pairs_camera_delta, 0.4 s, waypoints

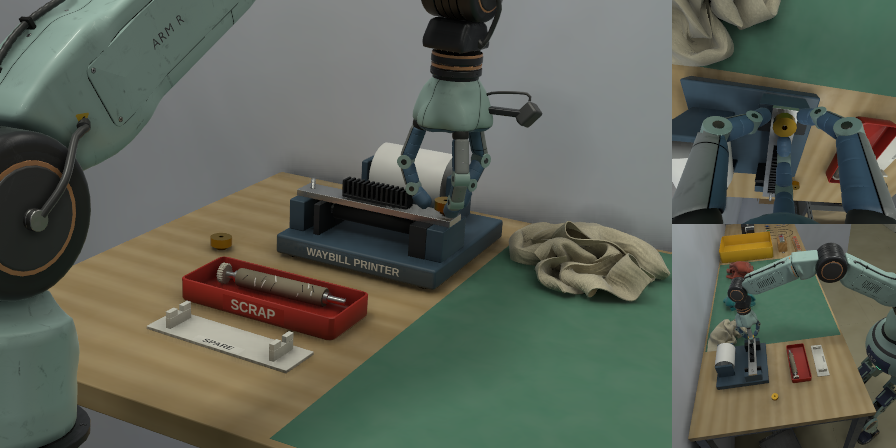R 132 -30 1343, -4 95 32, -77 17 -61, 35, tips 0 -26 147, 21 13 146, -22 13 147. Base. Camera 519, 4 -94 -34

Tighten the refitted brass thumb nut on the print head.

position x=+1 y=+0 z=-1 rotation rx=+0.0 ry=+1.6 rz=+0.6 grip=-25 thumb thumb_x=+0 thumb_y=+9 thumb_z=+0 index index_x=-8 index_y=-5 index_z=+1 middle middle_x=+8 middle_y=-5 middle_z=+0 | base forward=+0 left=+0 turn_left=+0.0
